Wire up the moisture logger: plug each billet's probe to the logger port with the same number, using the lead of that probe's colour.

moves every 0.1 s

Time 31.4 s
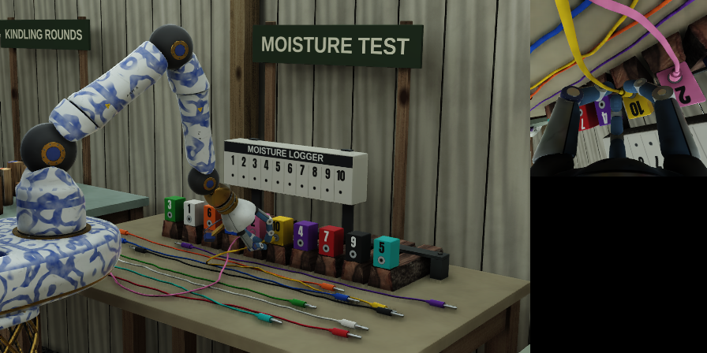C511 R503633727557568546509439579014t500484645i516508645m489502642e451512677

R498502496519499495500t500499500m498502501
R498502497520499497500t500498501i500501500m497503502
R498502497519499498500t500497502i501502501m496505503e526526470
R499501497512500499500m496505503
R500501498505500500500t500498501i502502501m497505502
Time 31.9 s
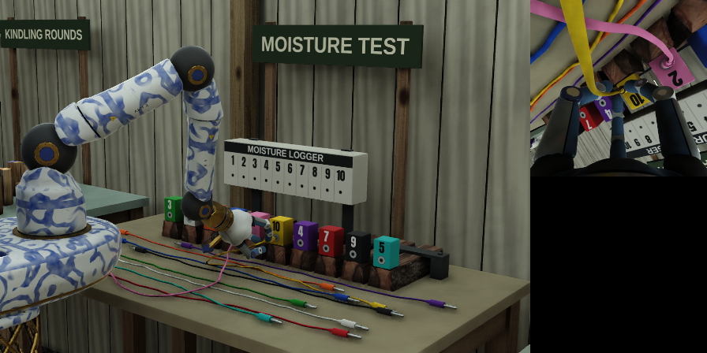C511 R502633726560550562505420559021t500481646i517509646m484507646e464523664

hold
R500500500t500499500m498502501
R500500500501500500500t500503500i498499500m502500500
R499500499507500500500t500505500i496498500m504498500
R499501497515501500500m504498500
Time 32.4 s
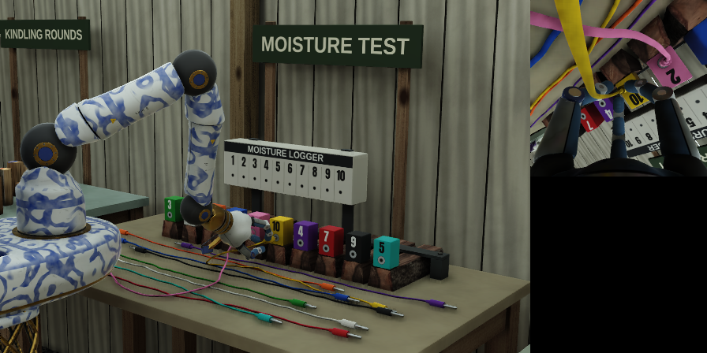C511 R502633726560547565505417556020t500483647i516509646m484509646e465525662

R499502496519501500500t500505500i496498500m504498500
R499502497518501500500t500505500i496498500m504498500
R500501501512501500500t500505500i496498500m504498500
R502500503i496498500m504498500
R503500504t500503498i496498498m504498498
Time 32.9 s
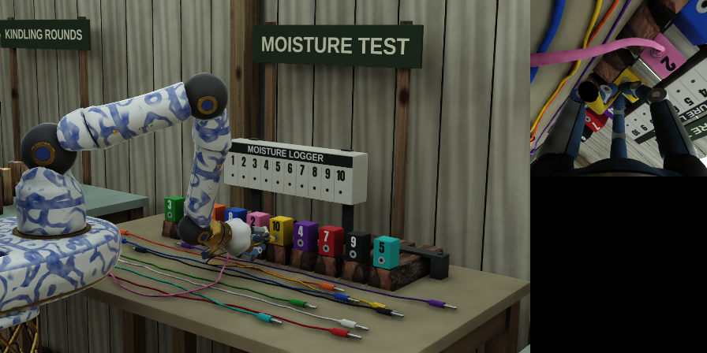C511 R502633726561531573506406534007t500490647i511506647m490506647e471537654

R503499503t500510494i487492492m513492492
R504499504t500502499i498499499m502499499
R505499507t500507497i491495495m509495495
R508500510t500514493i482490489m517490489
R510500513t500520488i475487482m524487482
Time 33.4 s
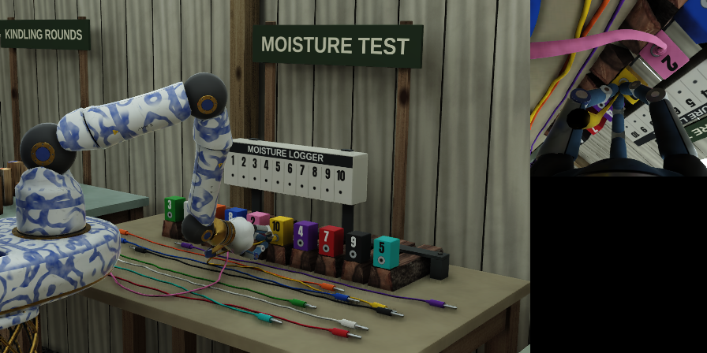C511 R504633728561530573506406534003t500491646i510504646m491504645e471537656

R511501513m524487483
R510501512t500518489i476488483m523488484
R510501512i477489484m522489485
R509501512t500518489
Rt500519489i476490484m522490485
Rt500520488i475489483m523490484
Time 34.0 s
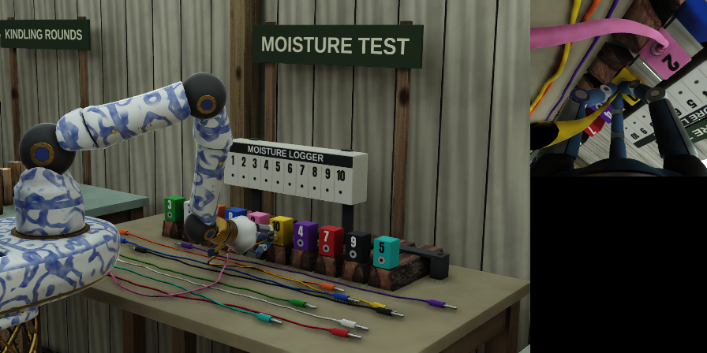C511 R505632729561530573506406534004t500490646i511502645m492502644e471537657

R508502510m523490484
R504502506t500514492i481493489m517494490
R500502500499500501500t500502497i495501497m503501498
R498500493497500502500t500492500i505506501m493507502
R498496486494500504500t500491500i507507501m491508502
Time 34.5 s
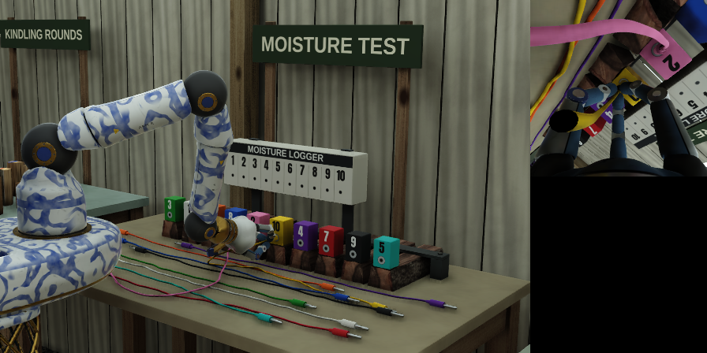C511 R505633728560533572508407536009t500487645i512506645m490505644e471535656

R499487482490500508500t500490502i507507502
R499479484487500510500t500496501i504504501m495503501
R492477490487497505500i501501500e474454497
R484479496488492499500t500501500
R477483503488489496500
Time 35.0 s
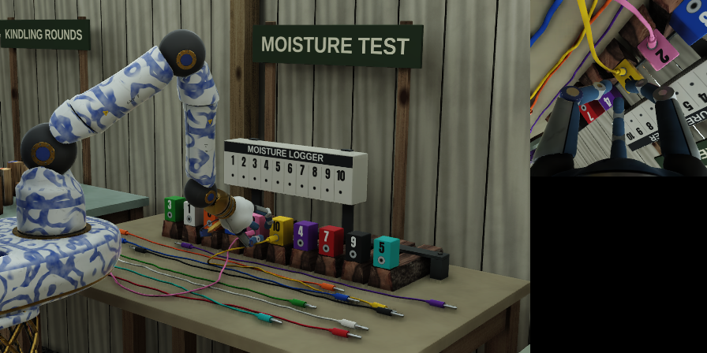C511 R500623722553552567510418556023t500480647i517510646m483510646e460515654

R471486511487487495500
R468489516486487494500
R468492517486487494500
R468495519486487495500
R468496520486487496500
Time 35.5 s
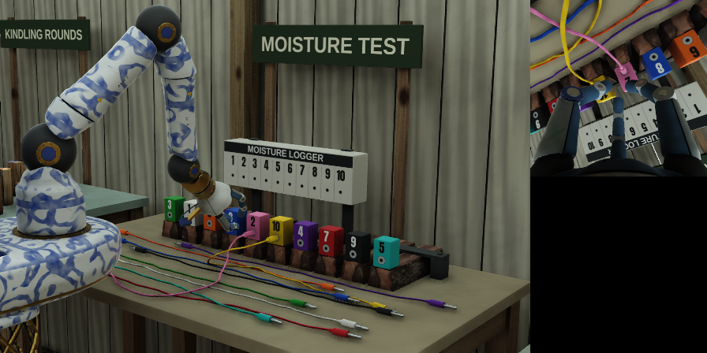C511 R483619730543564564488434574023t500481647i517510646m483510646e447503665

R468497522486487496500
R467498522486487496500
R467499523485487497500
R467500523485487497500
R467501524485487497500
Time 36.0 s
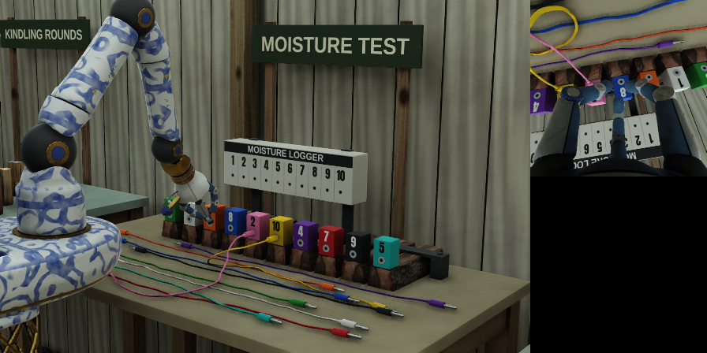C511 R465619742533577554465457583023t500481647i517510646m483510646e431496678

R467501525486486498500
R466501525486486499500
R466502525486487499500
R465502527486487499500
R465503528486486499500
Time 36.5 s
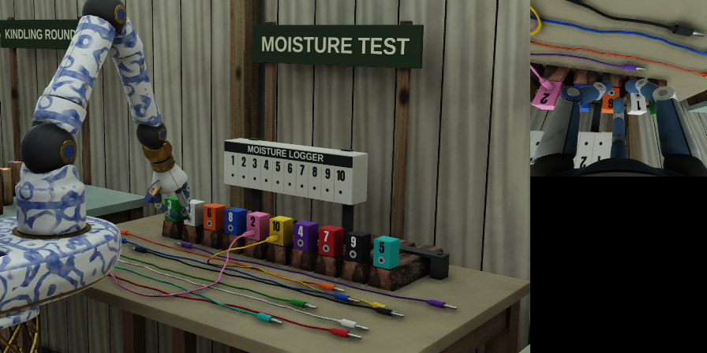C511 R447621756523589540444479580023t500481647i517510646m483510646e414495692

R465504528486485500500
R464505529487485501500
R463505529487485501500
R463506529488485502500
R463507530488485502500e487519523
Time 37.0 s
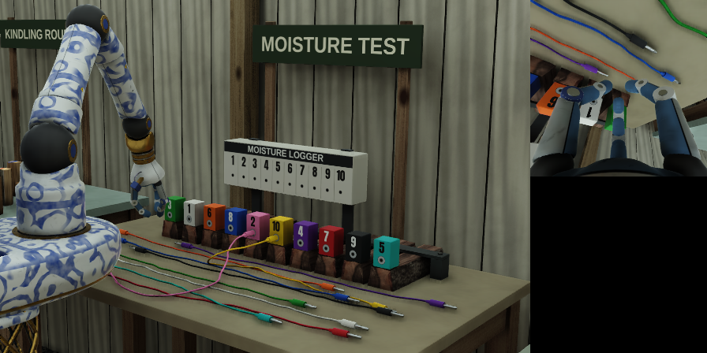C511 R427624770512597523424494564023t500481647i517510646m483510646e402501704

R464508530489484503500e489522524
R462509530489483503500e492524524
R463510530490484503500
R464511531491484503500
R464513530492483503500
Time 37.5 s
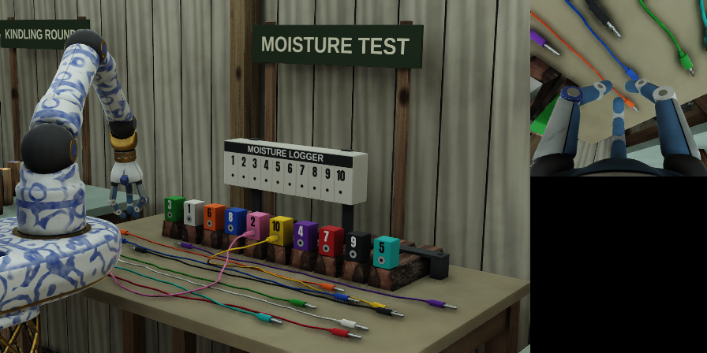C511 R407629786503600506408500539023t500481647i517510646m483510646e397515717

R472513523494486503500
R481512515495490502500
R491507508
R497503503500498501500
hold
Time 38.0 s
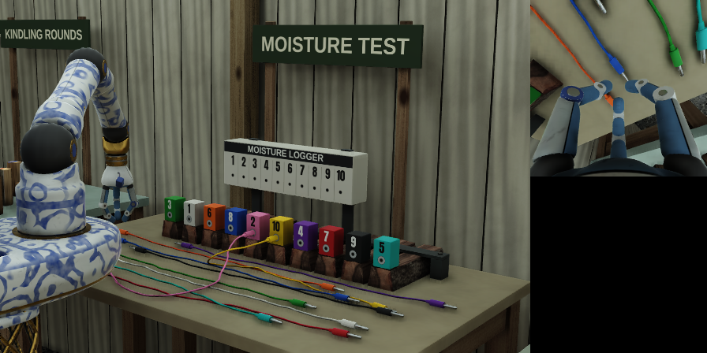C511 R400633792500600500404500527023t500481647i517510646m483510646e396526724

hold
R506505492
R512511485
R512518486
R508524491
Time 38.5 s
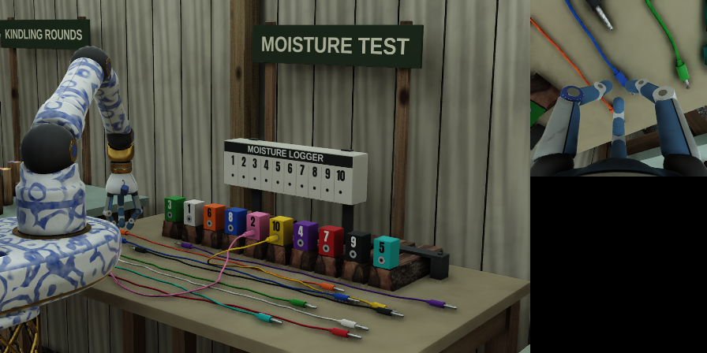C511 R404639787500600500404500527023t500481647i517510646m483510646e398525723

R504525495
R502522497500501500500
R501516499
R500512500
R500506500
